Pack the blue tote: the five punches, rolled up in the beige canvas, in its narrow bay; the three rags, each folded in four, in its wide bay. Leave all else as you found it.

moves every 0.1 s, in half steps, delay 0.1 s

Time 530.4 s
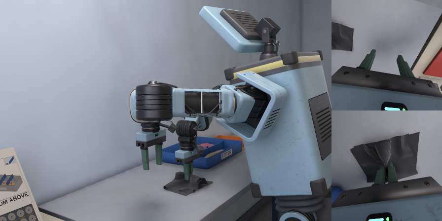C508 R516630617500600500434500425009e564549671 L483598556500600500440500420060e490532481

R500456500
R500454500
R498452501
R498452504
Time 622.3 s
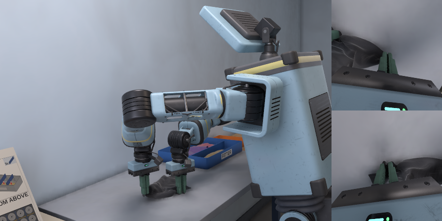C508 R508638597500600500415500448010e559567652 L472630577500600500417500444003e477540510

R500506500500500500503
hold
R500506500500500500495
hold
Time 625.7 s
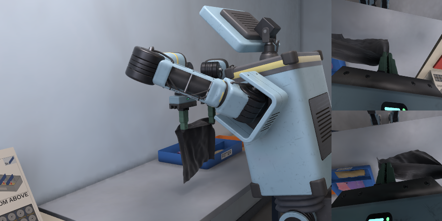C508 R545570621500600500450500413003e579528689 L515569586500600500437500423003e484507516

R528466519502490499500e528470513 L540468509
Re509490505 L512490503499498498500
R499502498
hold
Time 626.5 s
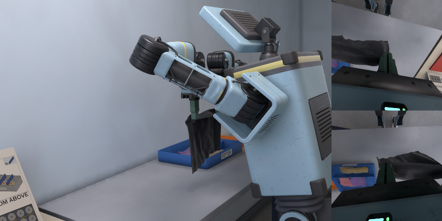C508 R552563625501600500456500410003e585523692 L524562588500600499440499420003e487500521

hold
L502500499
hold
hold
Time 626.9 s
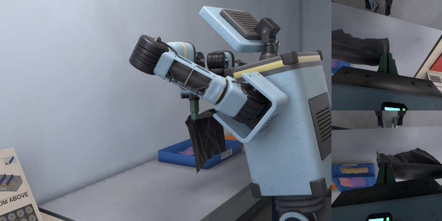C508 R552563625501600500456500410003e585523692 L523562588500600499440499420003e487500521

hold
hold
hold
hold
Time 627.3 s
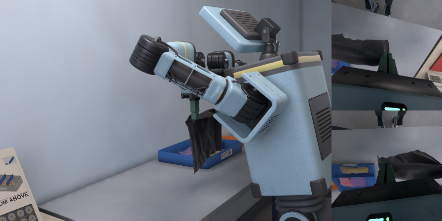C508 R552563625501600500456500410003e585523692 L524562588500600499440499420003e487500521

hold
hold
hold
hold
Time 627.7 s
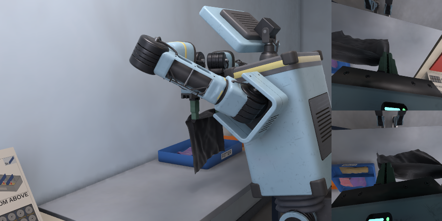C508 R552563625501600500456500410003e585523692 L524562588500600499440499420003e487500521

hold
hold
hold
hold
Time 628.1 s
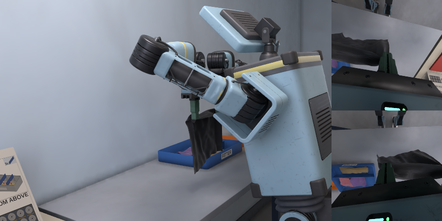C508 R552563625501600500456500410003e585523692 L524562588500600499440499420003e487500521

hold
hold
hold
hold
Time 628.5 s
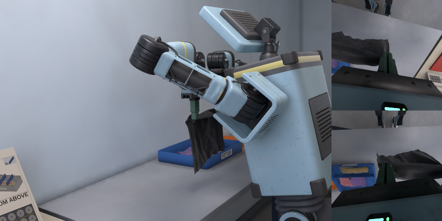C508 R552563625501600500456500410003e585523692 L524562588500600499440499420003e487500521

hold
hold
hold
hold
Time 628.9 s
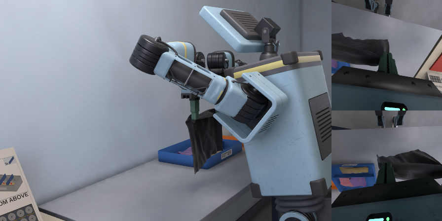C508 R552563625501600500456500410003e585523692 L524562588500600499440499420003e487500521

hold
hold
hold
hold
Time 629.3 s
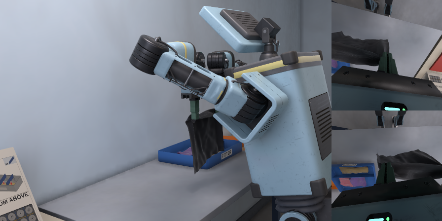C508 R552563625501600500456500410003e585523692 L524562588500600499440499420003e487500521

hold
hold
hold
R506516495 L505508496
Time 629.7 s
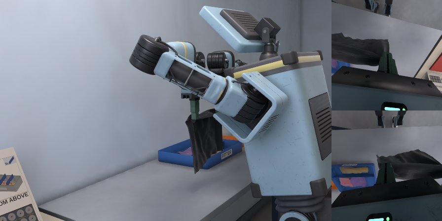C508 R552563625501600500456500410003e585523692 L524562588500600499440499420003e487500521

R511534491498498501500 L511516494502500499500
R509542493498496501500 L511520494
R506540495 L508524497
R503540498500498500500 L503528498
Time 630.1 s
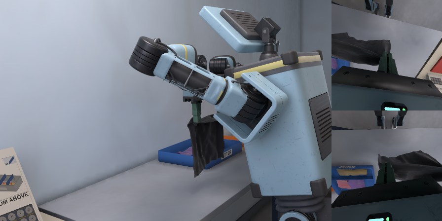C508 R553570623500600500458500409003e584527693 L525566587500600500440500420003e486501521

R500542500501498502500 L500530500
R491544507 L491536507e493510508
R481544515 L481540515
R470546524e506526508 L470544524
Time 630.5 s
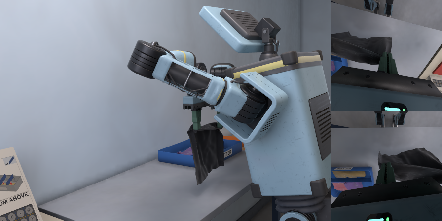C508 R552579624499600500458500409003e584532694 L524573587500600500440500420003e485504523

R461546528e508524507 L462548530
R458548531e508528507 L458550531
R458550531 L456550532
R458554531 L454552536
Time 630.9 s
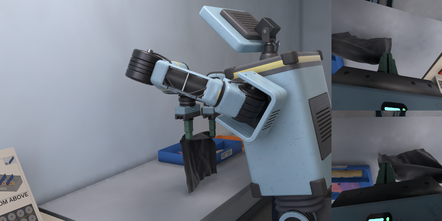C508 R544589630500600500458500409003e585538695 L516583594500600500440500420003e482509527

R456552532 L453552537
R458550533 L453550534
R459546532 L453548534
R458544531 L456546535e494526525
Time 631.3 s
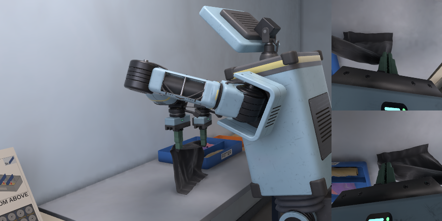C508 R535601638500600500458500409003e585545695 L506595601500600500440500420003e479517532

R458544531 L456544535e496522524
R456544532 L454544536e497524525
R455542533 L452544536e498528530
R455542533 L453542534e498528527
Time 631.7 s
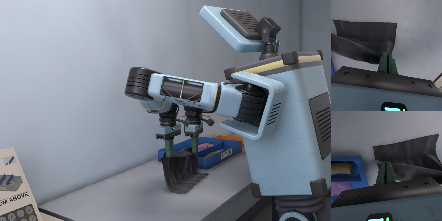C508 R525610645500600500458500409003e584550694 L496605609500600500440500420003e478523538

R458538531 L456538535
R463532527 L461532531
R469528525 L469530525
R478520517 L476522519
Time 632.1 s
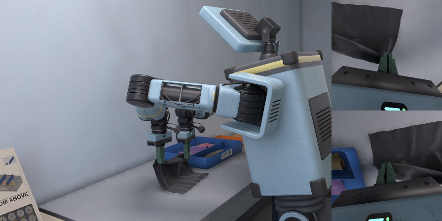C508 R516618651500600500458500409003e582554691 L487613616500600500440500420003e478529545

R486512508 L486512511503500500500
R498504501 L498502501
R508500494 L511498491
R517498489 L522496483
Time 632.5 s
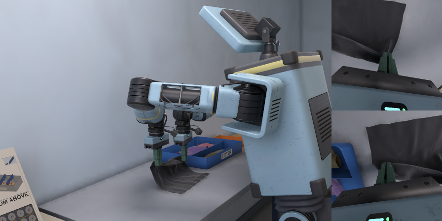C508 R514620653499600500458500409003e581555690 L485615617500600501440501420003e478532546

R523496484 L530494476
R525496480 L533494474
R525498480 L535496473
R524502481499498498500 L533502474e500488490
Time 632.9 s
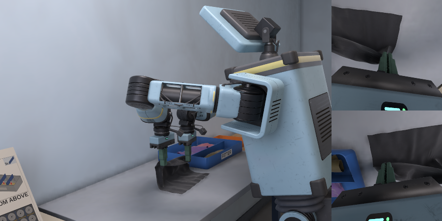C508 R519620649499600500458500409003e582555692 L491614612500600501440501420003e478530543

R522506483 L533508477
R525510483 L533514477
R523512484 L530516476
R514510489 L519512485
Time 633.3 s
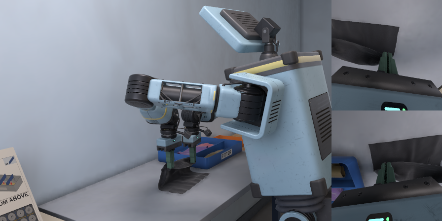C508 R524621645500600500459500409003e584556693 L498616607500600501440501420003e478529540

L506504495
hold
hold
hold
hold
